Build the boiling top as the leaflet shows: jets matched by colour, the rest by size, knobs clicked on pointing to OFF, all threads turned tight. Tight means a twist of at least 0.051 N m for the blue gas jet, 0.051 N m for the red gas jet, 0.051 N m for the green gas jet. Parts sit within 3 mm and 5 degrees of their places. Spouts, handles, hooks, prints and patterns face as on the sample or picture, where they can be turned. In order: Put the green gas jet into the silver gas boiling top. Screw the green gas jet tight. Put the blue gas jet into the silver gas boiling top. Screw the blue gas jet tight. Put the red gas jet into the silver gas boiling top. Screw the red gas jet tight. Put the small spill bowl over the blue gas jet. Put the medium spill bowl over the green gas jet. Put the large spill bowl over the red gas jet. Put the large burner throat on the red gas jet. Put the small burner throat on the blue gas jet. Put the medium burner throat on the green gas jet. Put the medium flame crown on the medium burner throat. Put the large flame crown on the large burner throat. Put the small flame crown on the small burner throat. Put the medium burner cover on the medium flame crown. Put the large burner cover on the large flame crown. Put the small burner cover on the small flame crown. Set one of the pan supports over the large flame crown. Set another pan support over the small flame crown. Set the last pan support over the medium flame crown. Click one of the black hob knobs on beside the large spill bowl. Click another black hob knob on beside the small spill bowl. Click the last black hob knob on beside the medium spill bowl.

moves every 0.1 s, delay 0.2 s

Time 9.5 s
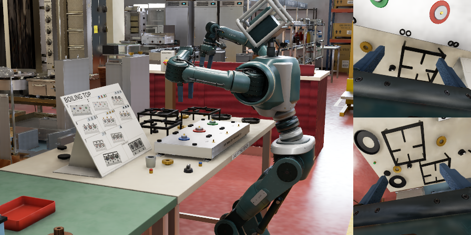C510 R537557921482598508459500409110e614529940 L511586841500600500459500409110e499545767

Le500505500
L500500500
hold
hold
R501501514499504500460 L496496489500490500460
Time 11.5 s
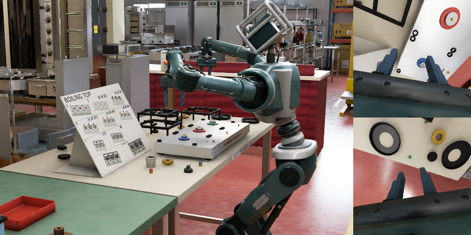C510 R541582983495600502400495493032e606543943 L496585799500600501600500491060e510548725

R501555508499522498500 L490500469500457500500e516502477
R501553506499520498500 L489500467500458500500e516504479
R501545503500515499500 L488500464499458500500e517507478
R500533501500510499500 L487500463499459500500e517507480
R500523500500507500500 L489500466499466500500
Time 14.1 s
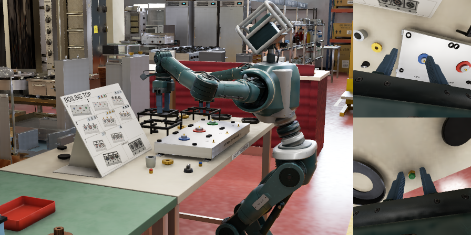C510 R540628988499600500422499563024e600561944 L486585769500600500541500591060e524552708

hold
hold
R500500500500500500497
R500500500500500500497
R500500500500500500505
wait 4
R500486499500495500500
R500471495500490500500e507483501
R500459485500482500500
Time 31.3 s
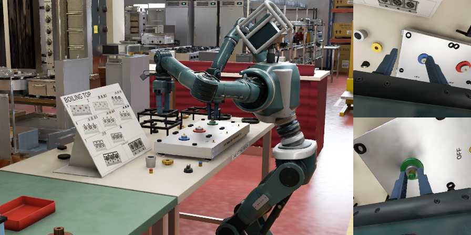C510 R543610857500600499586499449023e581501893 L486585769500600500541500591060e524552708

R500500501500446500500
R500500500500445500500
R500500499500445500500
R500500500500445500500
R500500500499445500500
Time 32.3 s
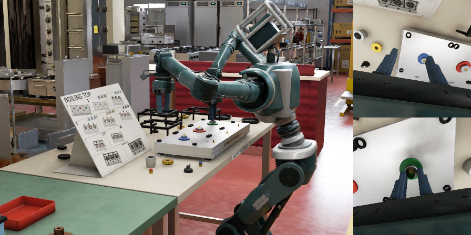C510 R544610857500600500524500597023e576518914 L486585769500600500541500591060e524552707

R500500500499445500500
R500501500500445500500
R500501500500445500500
R500500500500445500500e498512506
R500500500500445500500
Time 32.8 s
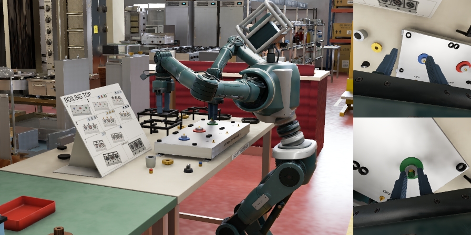C510 R544610857500600500431500573023e575526919 L486585769500600500541500591060e524552707

R500500499500444499500
R500500500499444499500e498512505
R499500500499445500500
R500500500500445500500
R500500500500445500500
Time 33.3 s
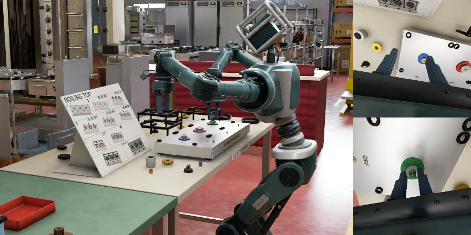C510 R544610857501600499402500481023e574532922 L486585769500600500541500591060e524552707

R500500500500445500500e499509504
R500500500499445500500
R500500500500445499500
R500500500500452500500e498506500
R500500500500471500500
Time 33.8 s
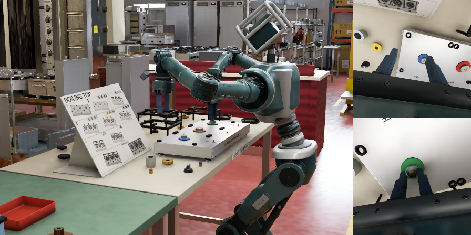C510 R544610857500600499462499407023e573538924 L486585769500600500541500591060e524552708

R500500500500488500500
hold
hold
R500500499500500500487
hold
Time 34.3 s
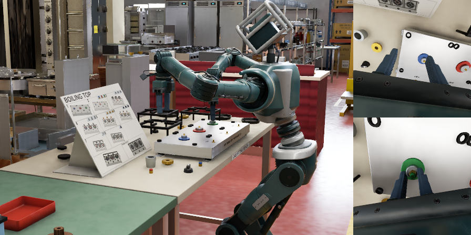C510 R543610857500600500499500400023e573539924 L486585769500600500541500591060e524552708

R500500500
hold
R500500501500501500500
R500500501500507500500
R500501501500515500500
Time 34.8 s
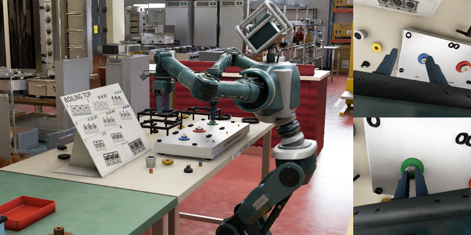C510 R543610857500600500498500400013e573539924 L486585769500600500541500591060e524552707

R500501501500529500500
R500501501500542500500e501492497
R500501501501550500500
R500501501501551500500
R500501501501552500500e501491496
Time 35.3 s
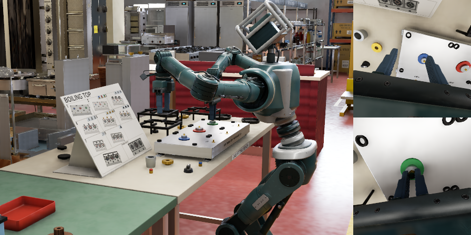C510 R543610857500600499445500417013e573536924 L486585769500600500541500591060e524552707

R500501501501552500500
R500501501501552500500e502489496
R500501501500551500500
R501500501501551500500e502488495
R501500501501551500500
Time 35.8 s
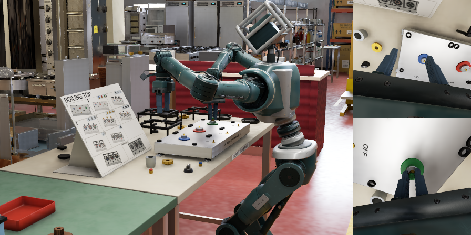C510 R543610857500600499400500495013e574531922 L486585769500600500541500591060e524552708

R501500501501551500500e502487494
R501500501501552500500
R501500501501552500500e503486492
R501500501501551500500
R501500501501551500500
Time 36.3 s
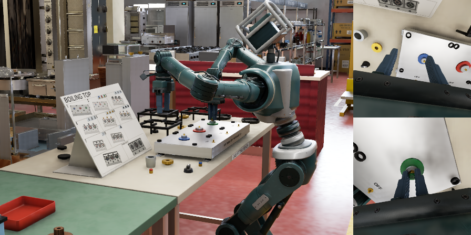C510 R543610857500600499436501577013e575525918 L485585769500600500541500591060e524552707

R501500501501551500500e502485490
R501500501500551500500
R501500501501551500500
R501500501501545499500e503485488
R501500501501537499500
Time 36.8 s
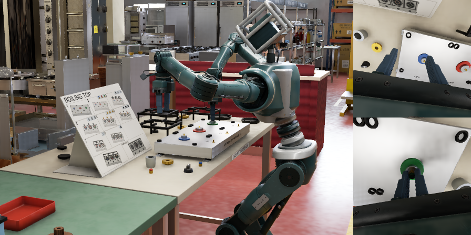C510 R543610857500600499523501597013e576518914 L485585769500600500541500591060e524552708

R501500501501533500500
R501500501501532500500
R501500501500531500500
R501500501500531500500
R501500501501531500500
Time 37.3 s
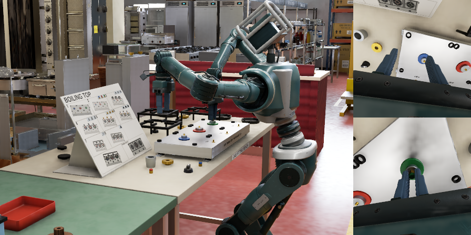C510 R543610857500600499579501561013e577513909 L486585769500600500541500591060e524552708

R501500501501531499500
R501500501501531499500
R501500501501531500500
R501500501501531500500
R501499501500531500500
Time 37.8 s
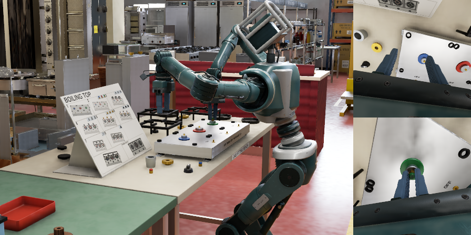C510 R543610857500600499599500515013e579508903 L486585769500600500541500591060e524552708

R501499501500531500500
R501499501501531500500
R501499501501531499500
R501499501501530499500
R501499501501521500500
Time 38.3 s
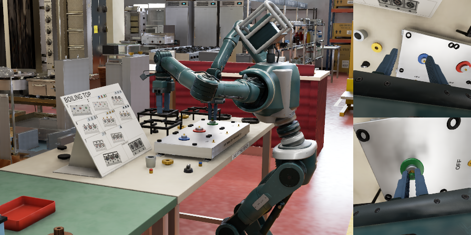C510 R543610857500600499591499459013e580503896 L485585769500600500541500591060e524552708

hold
hold
R501499501500500500510
hold
R500499501
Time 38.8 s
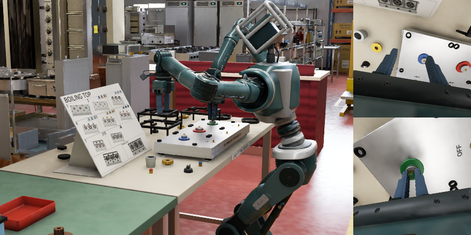C510 R544610857500600499582500443017e581501893 L485585769500600500541500591060e524552708

hold
R500500500500498500500
R500501500500482499500
R500501500500460499500
R500500500500448500500
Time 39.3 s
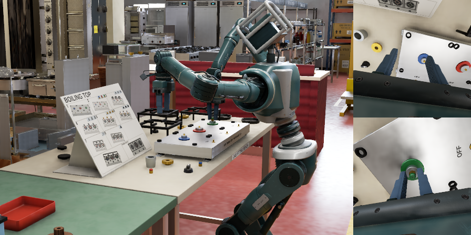C510 R544610857500600500587499451023e581502895 L486585769500600500541500591060e524552708

R500500500499445500500
R500500499499445500500
R499500500499445500500
R500500500500445500500
R500500500500445500500
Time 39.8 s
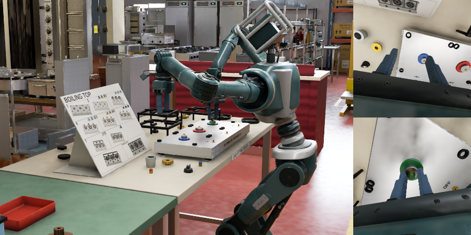C510 R544610857501600499589500545023e578511907 L486585769500600500541500591060e524552708

R500500500500445500500
R500500500499445500500e497514512
R500500500499445500500
R500500499500445500500
R500501500500445500500
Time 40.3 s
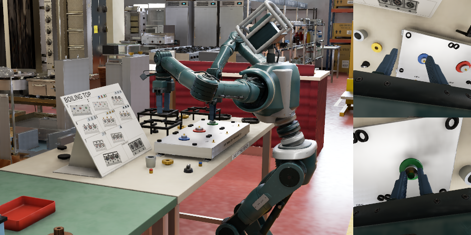C510 R544610857500600499511501599023e576519915 L486585769500600500541500591060e524552708

R500501500500444500500
R500500500499445500500e498513508
R500500500499445500500
R500500500500445500500
R500500500500444500500
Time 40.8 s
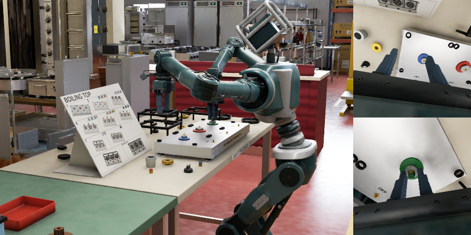C510 R544610857500600499422501563023e575527920 L486585769500600500541500591060e524552707

R500500499500445499500e498510505
R500500500500445499500
R500500500500445500500
R500500500499445500500e499510505
R500500500499444500500
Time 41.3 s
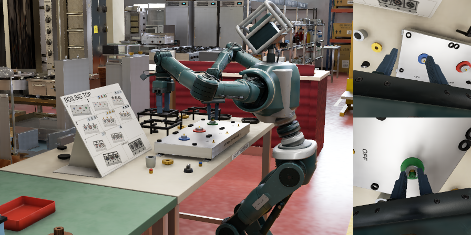C510 R543610857500600500405500469023e574533922 L486585769500600500541500591060e524552707

R500500500500444500500
R500501500500445500500e498509502
R500500500500447500500
R500500500500462500500
R500500500500481499500
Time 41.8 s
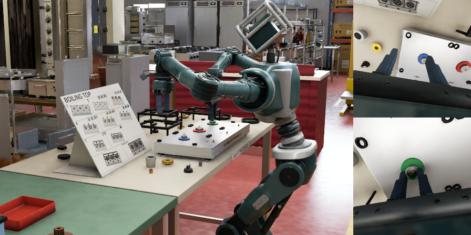C510 R543610857500600500475500403023e573538924 L486585769500600500541500591060e524552707

R500500499500494499500
hold
hold
R500500501500500500487
hold
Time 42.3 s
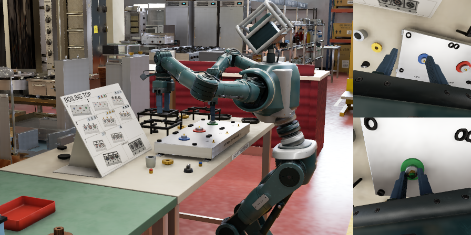C510 R544610857501600500492500400023e572539924 L486585769500600500541500591060e524552707

R500500500
hold
R500500501500501500500
R500500501500507500500
R500500501500514500500
R500500501501523500500
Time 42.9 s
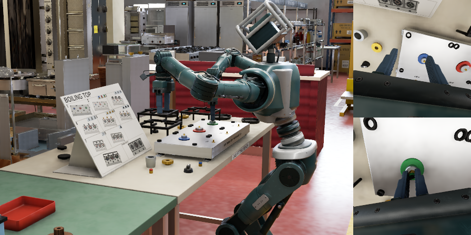C510 R543610857501600499488499401013e573539925 L486585769500600500541500591060e524552707

R500500501501529500500e501492497
R500500501501533500500
R500500501500534500500
R500500501500534500500
R500500501501533500500e501492497
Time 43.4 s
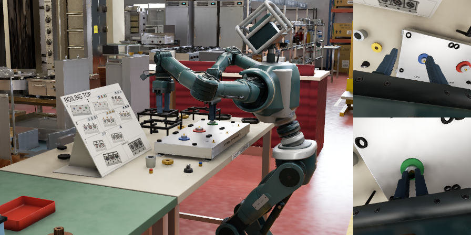C510 R543610857501600499447500415013e573537924 L486585769500600500541500591060e524552708

R500500501501534500500
R501500501501533500500
R501500501500527500500
R500500500500491500500
hold
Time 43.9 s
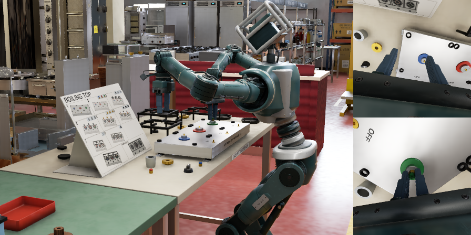C510 R543610857500600499409500459014e574534923 L485585769500600500541500591060e524552708

hold
hold
hold
R500500500500508500500
R500500500500516500500e501494498
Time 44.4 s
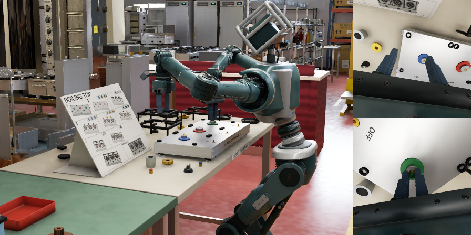C510 R543610857500600499415500447013e573535923 L486585769500600500541500591060e524552708

R500500500500520500500
R500500500500520500500
R500500500500514500500
hold
hold
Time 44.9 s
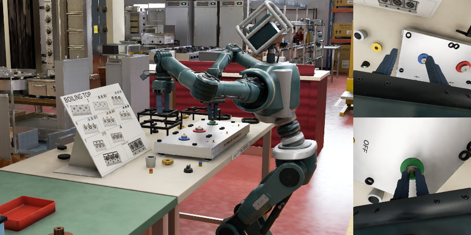C510 R543610857500600499403500474014e574533922 L486585769500600500541500591060e524552708

hold
R500500500500508500500
R500500500500516500500
R500500500500520500500
R500500500500520500500
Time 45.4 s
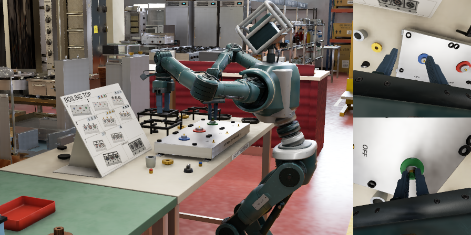C510 R543610857500600499401500486014e574533922 L486585769500600500541500591060e524552708

R500500500500513500500
hold
hold
R500500500500507500500e501494497
R500500500500516500500
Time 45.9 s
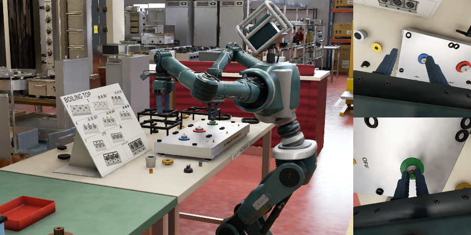C510 R543610857500600499400500505014e574532922 L486585769500600500541500591060e524552708

R500500500501520500500
R500500500501520500500
R500500500500513500500
hold
hold
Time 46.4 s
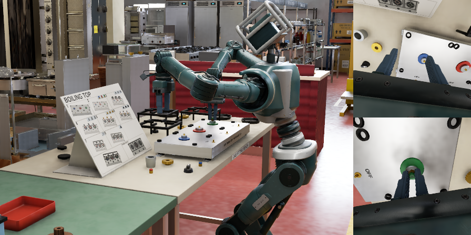C510 R543610857500600500406501533013e574529921 L486585769500600500541500591060e524552708

R500500500500508500500
R500500500500516500500
R500500500500520500500
R500500500500520500500
R500500500500513500500
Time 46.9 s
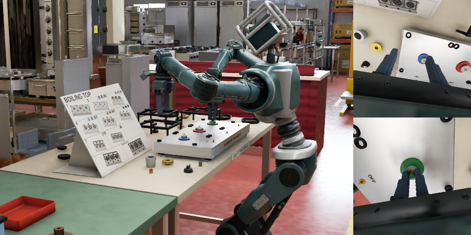C510 R544610857500600499414501550014e574529920 L486585769500600500541500591060e524552708

hold
R499500500500501500500
hold
R499500500500501500513
hold
R500500500500500500500
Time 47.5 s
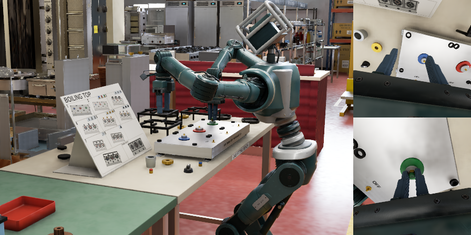C510 R543610857501600499420501560020e574528920 L486585769500600500541500591060e524552708

hold
R500498500
R500487500500501500500
R500474502500503500500e512486501
R502462510500510500500
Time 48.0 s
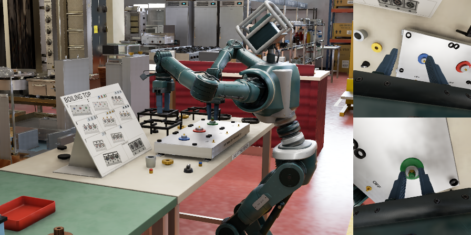C510 R543608857501600499420501561027e575527920 L485585769500600500541500591060e524552708

R504457520500516500500
R506462532500521500500
R508470542501523500500
R510480549501525499500
R511487552501527499500e545506522
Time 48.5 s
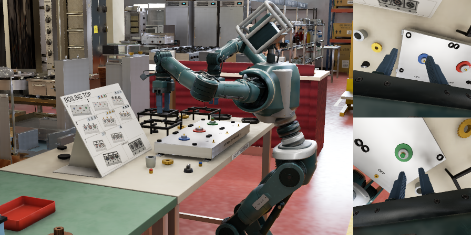C510 R546589870500600499441501581027e592521928 L486585769500600500541500591060e524553708

R511492553501528500500e544509520
R511495554501529500500e542514518
R511499554501529499500e538517516
R511501555501528499500e535519513
R511500555501527500500e533520511
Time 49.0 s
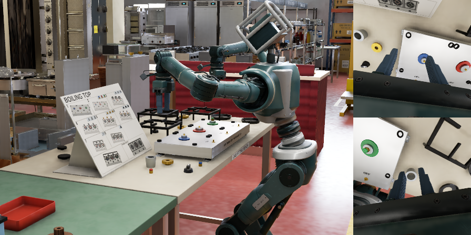C510 R552585897500600499488501599027e615528938 L486585769500600500541500591060e524553708

R511501554501526500500e530520509
R510501553501523500500
R510501550501520499500
R508500542501515499500e513519505
R506500531502510500500
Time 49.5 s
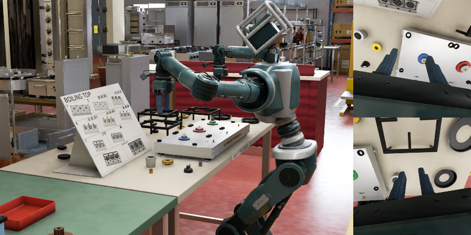C510 R557585925500600499532501595027e630538943 L486585769500600500541500591060e524552708

R503501517502505500500
hold
hold
hold
R500500500 B497501500
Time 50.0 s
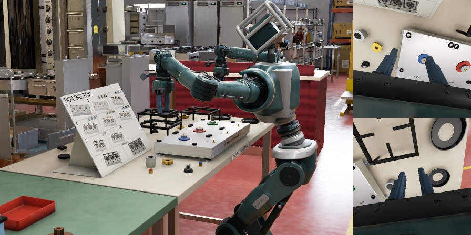C510 R559585933500600500541500591027e632542943 L486585769500600500541500591060e524552708

B490505500
B478511500
B467517501
B456522501
B449526501
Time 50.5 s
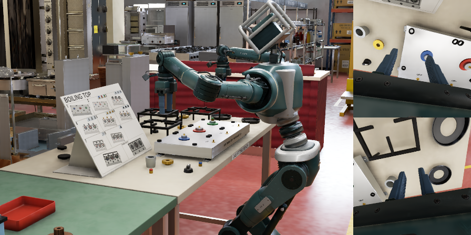C510 R564585926500600500541500591027e638542937 L491585762500600500541500591060e529552701

B444529500
B442530501
B442530501
B445528501
B449525500
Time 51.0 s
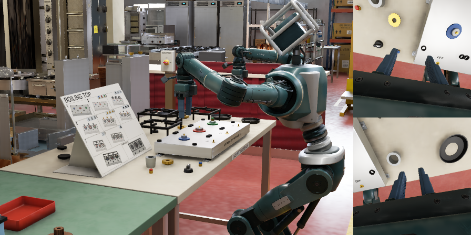C510 R585585901500600500540500592027e658542911 L512585736500600500541500591060e550552675

B457521500
B466517501
B477512501
B489506500
hold
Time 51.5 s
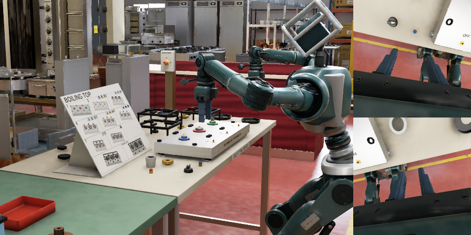C510 R599585882500600500540500592027e672542893 L527585717500600500540500591060e566552657

hold
hold
hold
hold
hold
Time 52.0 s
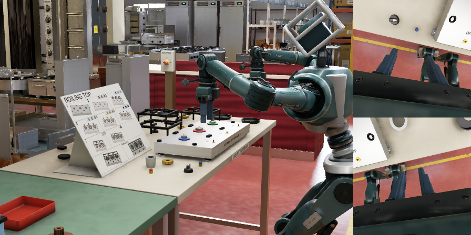C510 R600585882500600500540500592027e673542893 L527585717500600500540500591060e566552656

L494504508500497500472
L489510514500493500500
L489526513500487500500
L493541508500482500500
L496550504500479500500
L498551502500479500500
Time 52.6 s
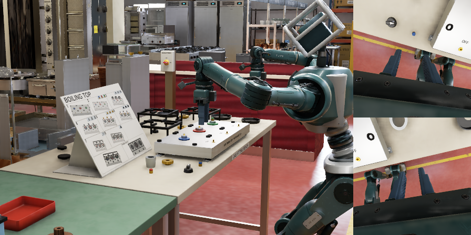C510 R600585882500600500540500592027e673542893 L524592722500600500528500596036e563554659

L499548501500482500500
L499541501500485501500
L500530500500490501500
L500520500500494500500
L500510500
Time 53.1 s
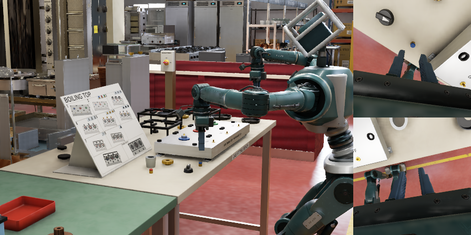C510 R600585882500600500540500592027e673542893 L523617723500600500495500600032e562560659

hold
hold
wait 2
L499502500500488501500e500496501
L498505500500475501500
L498506500501470500500
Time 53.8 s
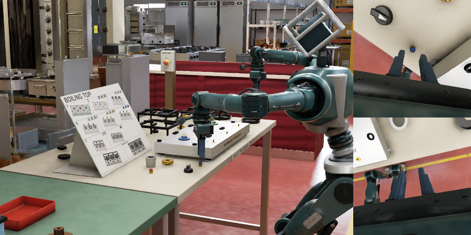C510 R600585882500600500540500592027e673542893 L523620723500600500491500600032e562560659

L499508500501472500500
L500512500500482500500
L501516500
L500515500
L499509500500500501476
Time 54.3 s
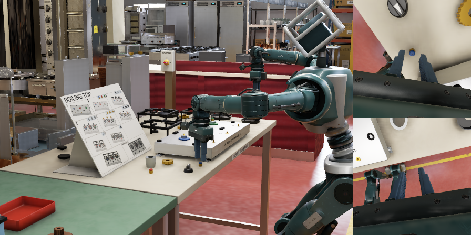C510 R600585882500600500540500592027e673542893 L522625723500600500450500587032e562561659

L500504500
hold
hold
hold
hold
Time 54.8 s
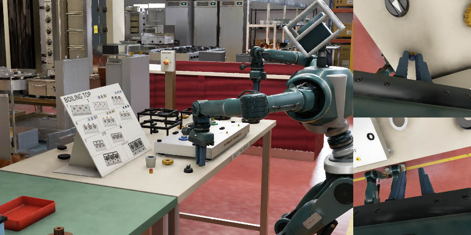C510 R600585882500600500540500592027e673542893 L522629723499600500450499587013e562561659

L500500500500501500495
hold
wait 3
L500487501500496500500
L499473503500492500500
L497461511500486500500
